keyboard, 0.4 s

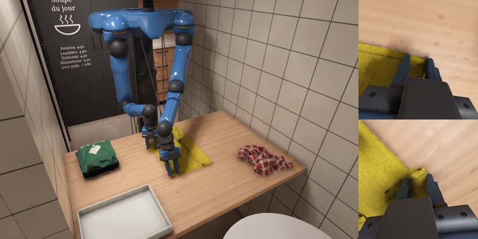R -152 812 1032, 0 99 -10, -100 0 1, 34. L -21 809 824, 20 89 -40, -88 -1 -48, 32. Base. Camera 829, 1 52 86, 100 -1 0

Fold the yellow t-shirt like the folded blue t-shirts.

L> f1 x10
